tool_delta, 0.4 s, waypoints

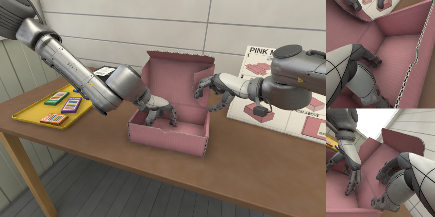R 148 280 508, -39 83 41, -61 -56 56, 42, tips 14 21 134, 26 80 135, 7 78 135, -11 43 71. L 4 394 505, 2 100 3, -81 3 -59, 100, tips 9 8 134, 26 -110 136, 7 -106 135, -11 -43 72. Base. Camera 411, 2 52 85, 100 -3 0

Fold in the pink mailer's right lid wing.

R489522516497488496504t500500500i500501500m500506501r500500500 L499504517496501500499t501496501i500501500m501492501r500500500
